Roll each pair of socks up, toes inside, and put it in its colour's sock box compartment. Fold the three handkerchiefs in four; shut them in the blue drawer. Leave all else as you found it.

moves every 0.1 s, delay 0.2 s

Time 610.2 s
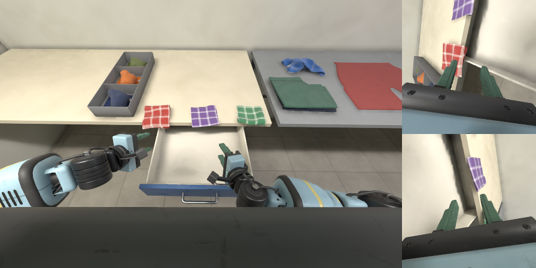C554 R520624320477539589501408540044e608599258 L453616325529559576500579439046e365573253 E500554

R501505514 L528507514508499500500
R500505515502501500500 L527509513507499500500
R500506516502501499503 L525510514507500500500
R500507517503501499500 L523511514508500500500
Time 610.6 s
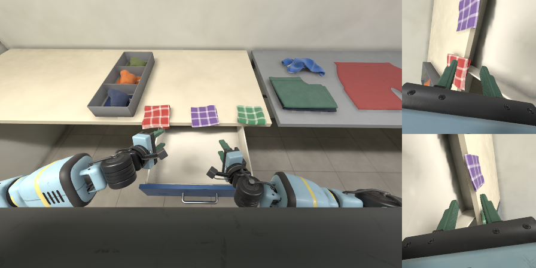C554 R520625326479536591501407537044e607599259 L465619330528550582500585448046e375583261 E500554

R500507518503501500500 L522512514508499501500
R500508519503501500500e493500506 L522514514508499501500
R499509521503501500500e492500507 L521514515508500500500
R499510523504501499500e490502507 L519517515507500500500
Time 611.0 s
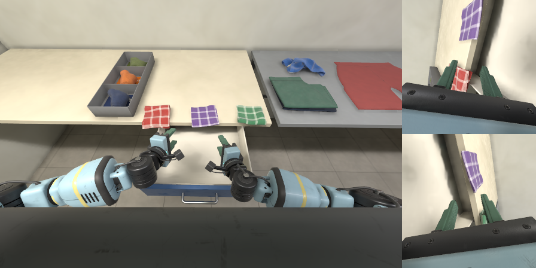C554 R520629335481532593501405533047e604600261 L476625337527539588500591459046e388595265 E500554

R498512523504501499500e488504506 L517518517507499500500
R498513525504501500500e486504506 L516520518507499500500
R498512526503501500500e485503507 L514520517507500500500
R499511522502501500500e487503506 L511517514506500500500
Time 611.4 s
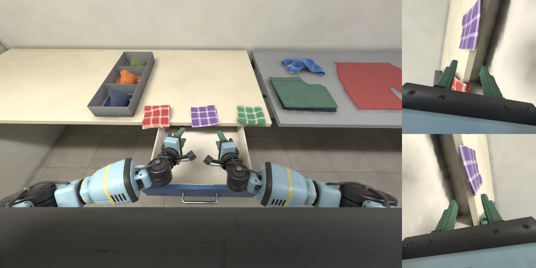C554 R519634345482526595500404527047e599602264 L484632345526530592500595469046e399602266 E500554

R499508515502501500500e490502504 L507513510504500500500
R499505507 L504507505502500500500
hold
hold
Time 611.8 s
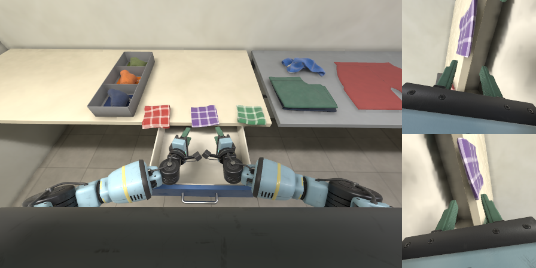C554 R519637352484524596501403524047e594603266 L488638349526523594501597476046e405605266 E500554

R500500500
hold
R501499503 L501500503
R502499506500500500497 L503500506500500501497
R502499510 L506501510
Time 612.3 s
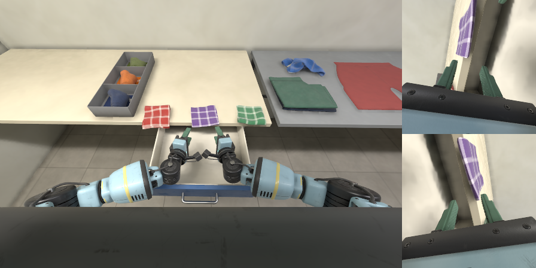C554 R519638353484524596500403524047e594602267 L488638350526523594501597476046e406605267 E500554

R501499513 L507502512
R501499514 L507501513e510498510
R501499514 L506500514500500500497e510497510
R501499514 L506500514e510498508
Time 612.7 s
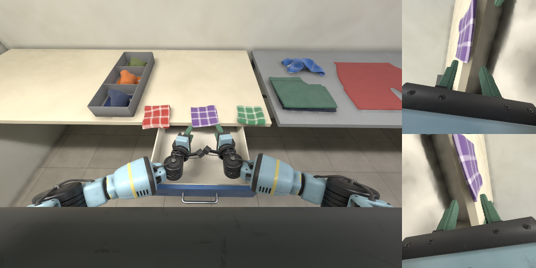C554 R520637357484524596500403524044e594602268 L490639354526524594500597476043e409605268 E500554

R500499514500501500497 L505500514e510498507
R500500513 L504501514e510497507
R499499513500501499500 L504500514e509497507
R499499511500501499500 L502500511
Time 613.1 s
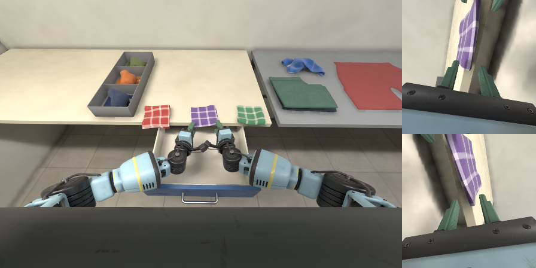C554 R520637363484524596501403524041e592601270 L493639360526523594500597476040e413604272 E500554

R499501508 L502500508
hold
R499500501
hold
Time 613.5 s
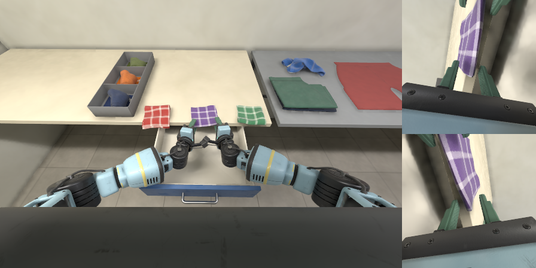C554 R520637367486524596500403524041e589600273 L494638364526523594500597476040e416603274 E500554

hold
R500500500500500500493 L500499500500499500493
R500499500500500500481 L500498499500499500481
R500499499
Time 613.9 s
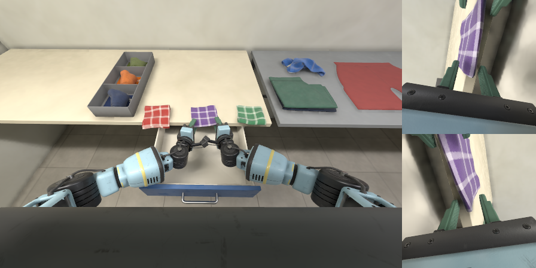C554 R520637367486524596500403524041e588600273 L494638364525523594500597476033e416603274 E500554

R500498499500500500483 L500498498500500501489
R500500499
R500500500500501501495 L500499498500500500495
R500503499500501501495 L500501499
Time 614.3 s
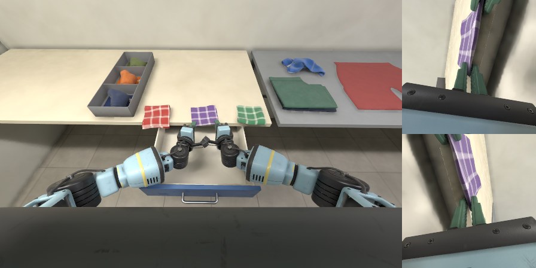C554 R520636367486524596500403525011e589600273 L494638363525524594499597476009e416603274 E500554

R500503500500500500500 L500502499
L500502499
hold
hold
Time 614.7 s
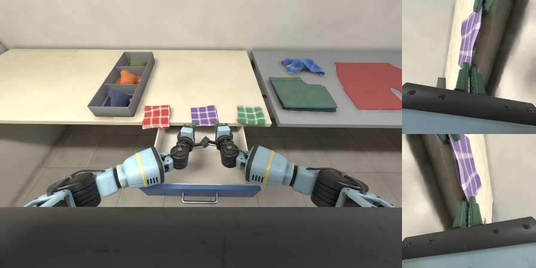C554 R520637366486524596501403524005e588601272 L494638363525523594499597476005e416603274 E500554

hold
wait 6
R500499499497500500500 L499498500497500500500
R500495498494500500500 L499494499494500500500
R500490497491500500500 L499489498490500500500
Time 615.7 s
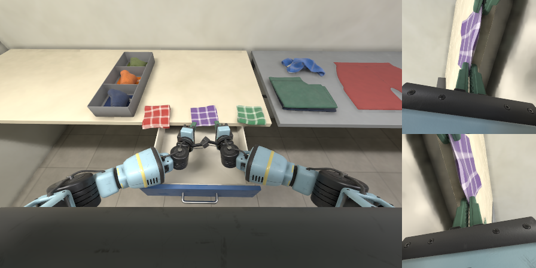C554 R520637366486525596501403526005e589600272 L494637363525524594500597475005e416603274 E500554

R500486497488500500500 L500485497488500499500
R499485496487500499500 L500484496487500499500
R499485496486500499500 L500485496486501500500
R499485496486499500500e507479514 L499484496486501500500
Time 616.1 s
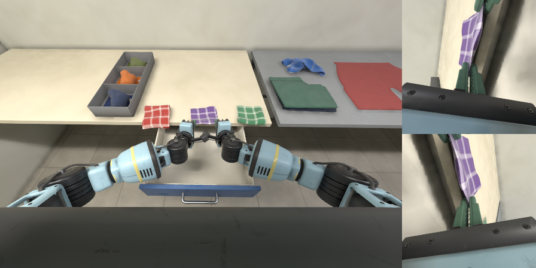C554 R519632365486540591501409541004e592595276 L494632361525539588500591459005e412598278 E500554

R499484496487500500500e505479514 L499484496487500500500
R498484495487500500500 L499484496487500500500
R498484495486500500500 L498483497486500499500
R498483496486500500500 L498483497486499499500
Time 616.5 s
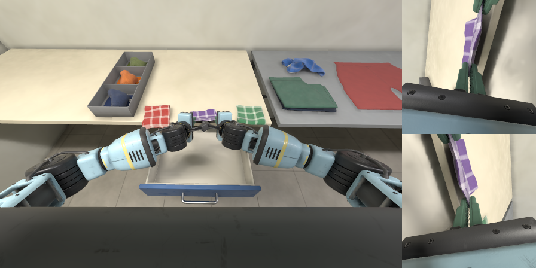C554 R519625363486557581501418558004e594587281 L493625359525556579499582442005e409590284 E500554

R497484495486500500500 L498485495486499500500
R497486494487500500500 L498486495487500500500e499481512
R497487493487500500500 L498486494487500500500
R497489491486500500500 L497488492486500500500
